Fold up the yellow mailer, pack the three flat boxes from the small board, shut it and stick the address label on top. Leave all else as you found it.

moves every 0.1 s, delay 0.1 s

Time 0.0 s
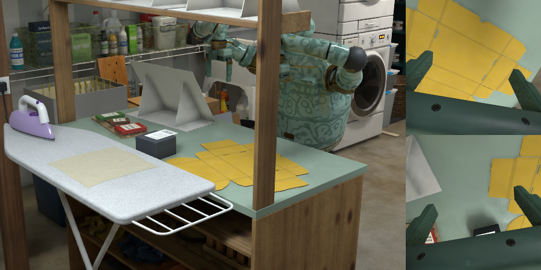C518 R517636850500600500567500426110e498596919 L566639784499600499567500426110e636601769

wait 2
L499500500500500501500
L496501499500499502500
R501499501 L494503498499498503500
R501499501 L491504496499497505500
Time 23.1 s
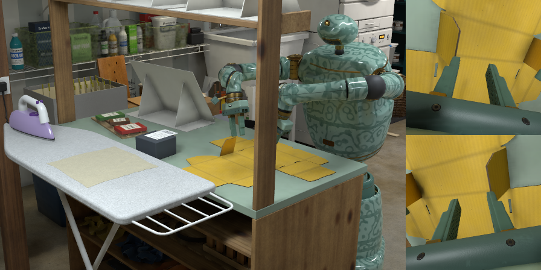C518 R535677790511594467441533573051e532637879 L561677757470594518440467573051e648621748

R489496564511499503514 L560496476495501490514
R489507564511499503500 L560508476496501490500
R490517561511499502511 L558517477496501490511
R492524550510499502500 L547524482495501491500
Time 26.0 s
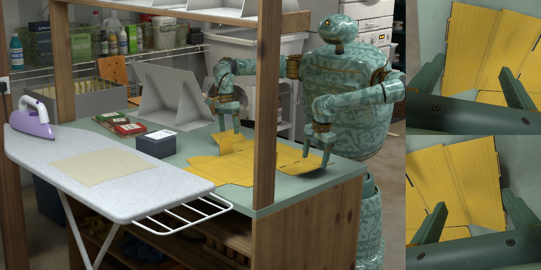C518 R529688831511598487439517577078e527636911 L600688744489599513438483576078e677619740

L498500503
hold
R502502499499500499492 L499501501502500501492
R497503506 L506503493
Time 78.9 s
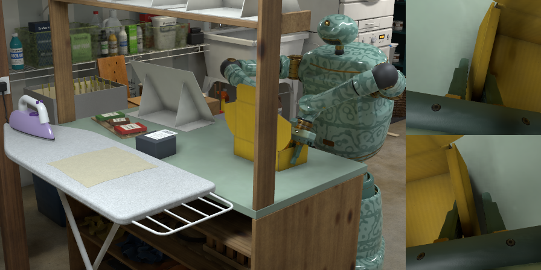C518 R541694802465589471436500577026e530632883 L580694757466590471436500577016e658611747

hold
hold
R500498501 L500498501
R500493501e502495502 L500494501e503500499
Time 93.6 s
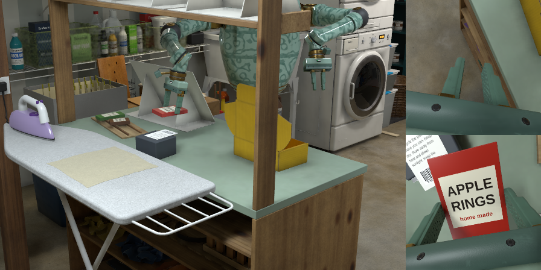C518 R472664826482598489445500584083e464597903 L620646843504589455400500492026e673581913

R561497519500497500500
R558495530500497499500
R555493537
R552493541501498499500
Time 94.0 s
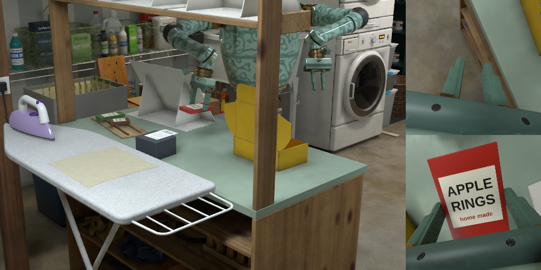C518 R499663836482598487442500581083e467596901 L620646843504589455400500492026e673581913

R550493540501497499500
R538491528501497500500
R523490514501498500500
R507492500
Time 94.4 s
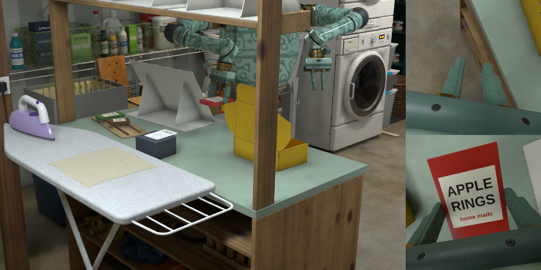C518 R518659850483598487439500579083e468595900 L621646843504589455400500492026e673581913

R495495491501499499500
R493497492
hold
hold
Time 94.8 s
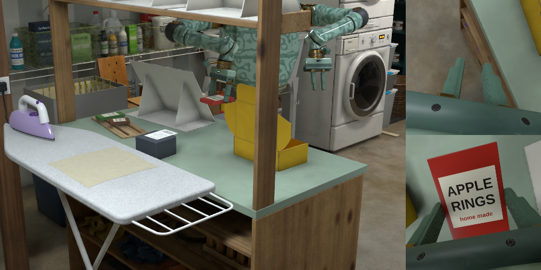C518 R517657847484598488438500578083e469594899 L620646843504589455400500492026e673581913

hold
hold
B502501500
B504503500
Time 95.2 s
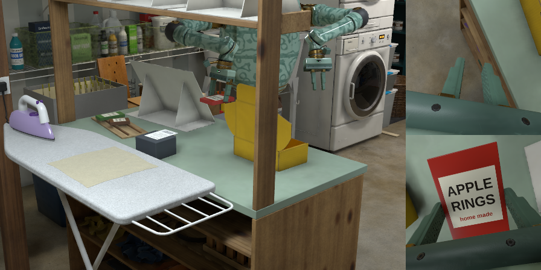C518 R517657847484598488438500578083e469594899 L620646843504589455400500492026e673581913

B507505500
B509506500
B511507500
B513508500
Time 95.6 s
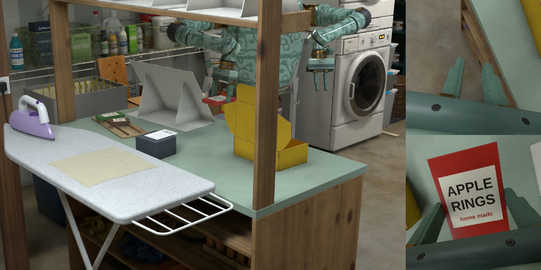C518 R520657844484598488438500578083e472594897 L623646840504589455400500492026e675581910

B514510500
B516512500
B518512500
B520513500
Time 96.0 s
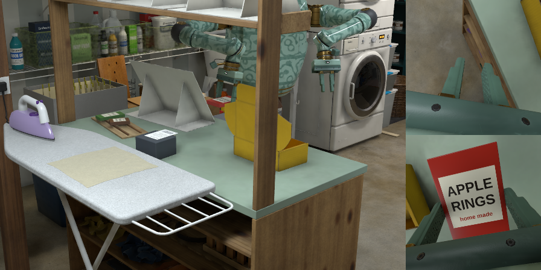C518 R525657838484598487438500578083e477594891 L629646834504589454400500492026e680581905

B521515500
B522515500
B524516500
B525517500
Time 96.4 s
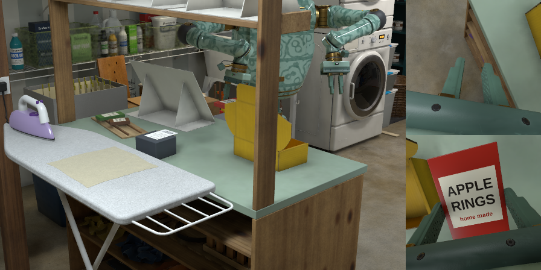C518 R533657829484598488438500578083e484594882 L636646825504589455400500492026e688581896

B525517500
B525517500
B525517500
B526517500
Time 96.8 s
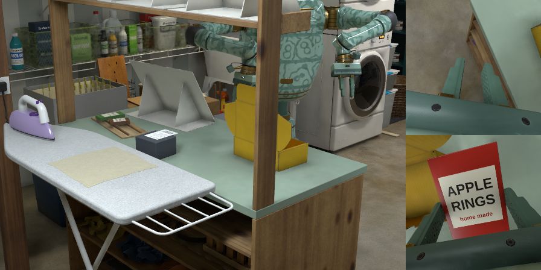C518 R542657819484598488438500578083e493594872 L645646815504589455400500492026e697581886

B526518500
B525518500
B525517501
B524516501
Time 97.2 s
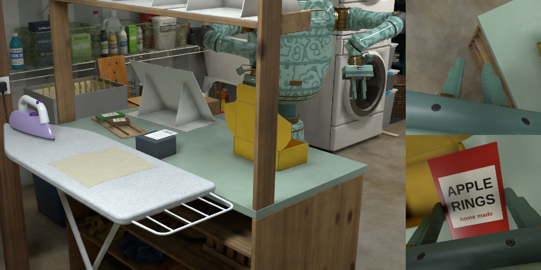C518 R551657808484598488438500578083e502594862 L654646804504589455400500492026e706581876

B523515500
B523515500
B521515500
B519513500
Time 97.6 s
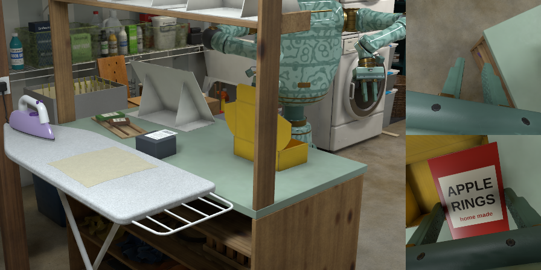C518 R559657799484598488438500578083e510594852 L662646795504589455400500492026e714581866

B518512500
B517511500
B515510500
B512509500
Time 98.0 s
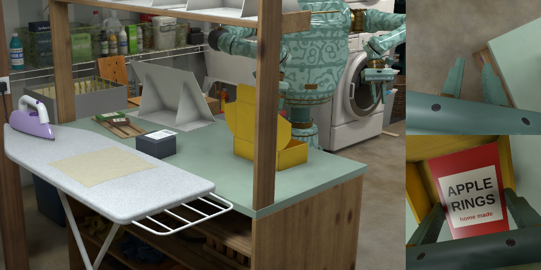C518 R565657792484598488438500578083e517594845 L668646788504589455400500492026e720581859

B510507500
B509505500
B506504500
B504503500
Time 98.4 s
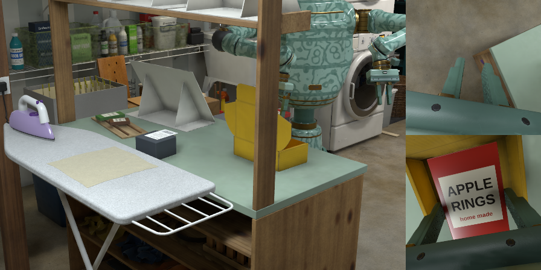C518 R568657788484598488438500578083e520594840 L672646784504589455400500492026e724581854

hold
hold
hold
hold
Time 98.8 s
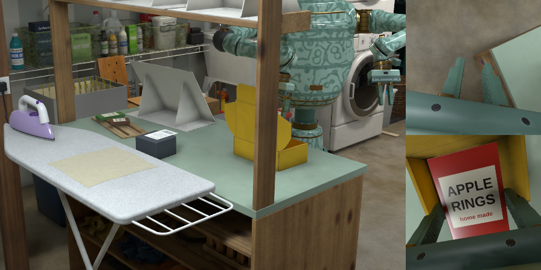C518 R569657787484598488438500578083e521594839 L672646783504589455400500492026e725581853

hold
R501507494
R501516486
R502524478
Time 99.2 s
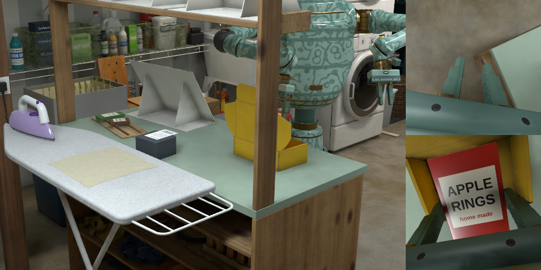C518 R569660785484598488438499578083e522595839 L672646783504589455400500492026e725581853

R503528474
R503524478
R501516485498500500500
R500507493
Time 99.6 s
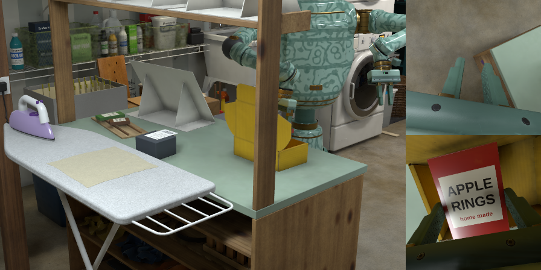C518 R570671776484598488438499578083e531601835 L672646783504589455400500492026e725581853

R500501498
hold
hold
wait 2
R499505500
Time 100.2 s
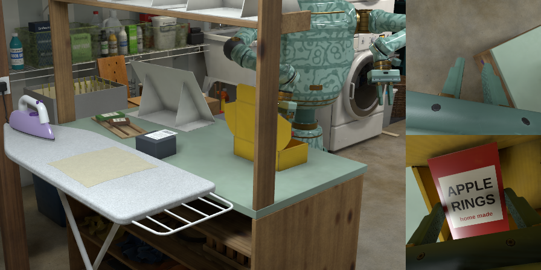C518 R570672774484598487438500578083e532602835 L672646783504589455400500492026e725581853

R498512499
R496519498
R495525496
R495530496
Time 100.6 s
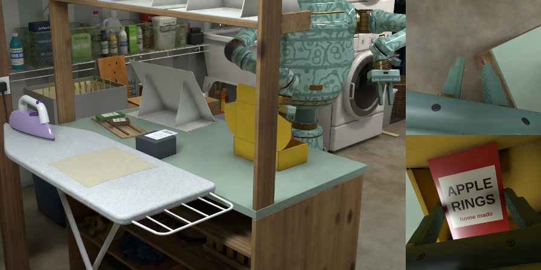C518 R569677774484598487438500578083e533605835 L672646783504589455400500492026e725581853

R495533497499501501500
R497530499
R498524500
R499518500
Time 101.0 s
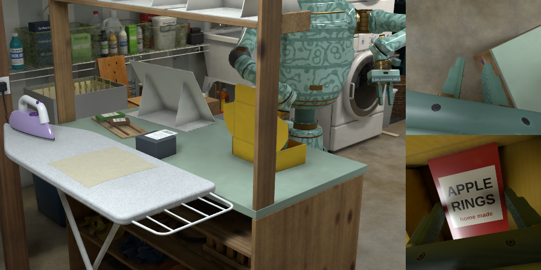C518 R567691772483598487439500579083e538613836 L672646783504589455400500492026e725581853

R499512500500501500500
R500506500
R500502500500500500512
hold
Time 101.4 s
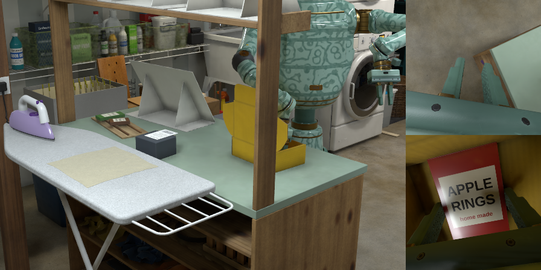C518 R567697772483598488439499579083e541616836 L672646783504589455400500492026e725581853

R500501500
hold
hold
hold
R500489501
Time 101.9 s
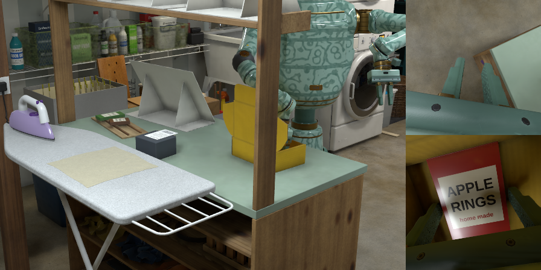C518 R567698772483598488439500579095e541616836 L672646783504589455400500492026e725581853

R500476501
R499462500
R501451502
R510444507
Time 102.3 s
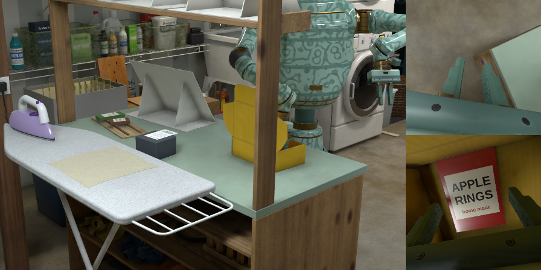C518 R567688772483598487439500579095e537611836 L672646783504589455400500492026e725581853

R520444515
R534457526501502500500
R546473535501504500495
R552486540501506500500
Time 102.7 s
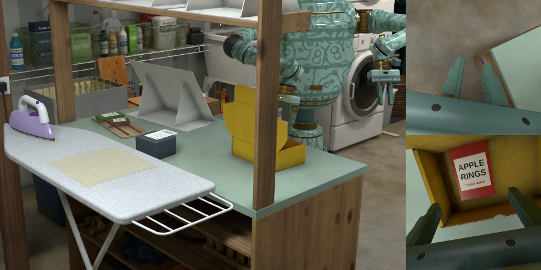C518 R576665778483598487440500580095e532599834 L672646783504589455400500492026e725581853

R554493542501509500497
R553493544500510500500
R548488545500510500496
R528472540501509499500
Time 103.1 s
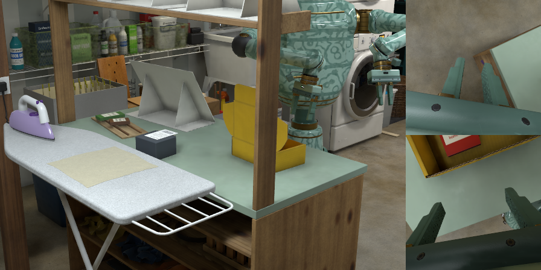C518 R599661797481598489450500586087e542598831 L672646783504589455400500492026e725581853

R506460531501509499497
R484468510501509500500
R471482491501508500500
R473493485501507500500
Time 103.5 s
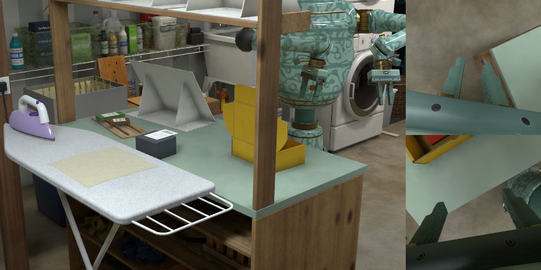C518 R603647808481598491462501593080e542592830 L672646783504589455400500492026e725581853

R481498488501506500500
R491499494
R498499499500501501497
R500499500500501501497
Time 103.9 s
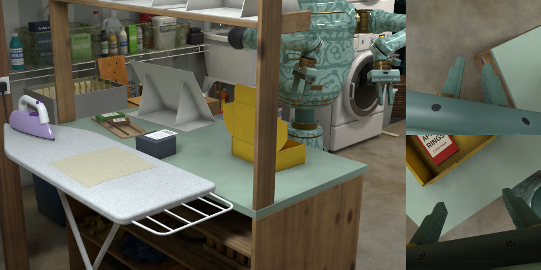C518 R594646803480598494470500595080e536590832 L672646783504589455400500492026e725581853

R500500500
hold
hold
R500499501
